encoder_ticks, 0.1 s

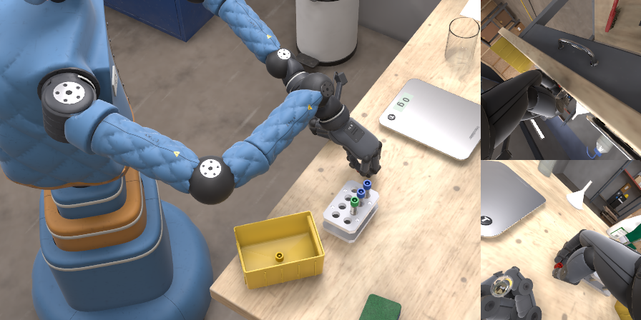R joints 86 43 -79 85 44 -90 86, 655 -342 17, 0 0 -100, 70 -72 0, 11, tips 16 30 124, 24 58 125, 6 58 125, -13 40 66. L joints 82 -7 -97 54 -2 1 -22, 659 -237 30, 88 -48 -3, 46 82 33, 0, tips 27 -50 119, 25 -60 123, 6 -32 82, -13 -48 117. Torso joints 304. Camera 314 -1375 1409, 5 62 -78, 98 -17 -7
3031,2537,1152,3012,2552,1025,3022,11,16,30,124,24,58,125,6,58,125,-13,40,66,2987,1967,941,2660,2021,2063,1803,0,27,-50,119,25,-60,123,6,-32,82,-13,-48,117,304

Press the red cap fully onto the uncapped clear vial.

3030,2537,1152,3012,2552,1026,3022,0,17,40,121,24,54,123,6,56,123,-13,40,66,2985,1967,942,2659,2020,2063,1802,0,26,-65,110,24,-48,118,6,-38,92,-12,-39,112,304
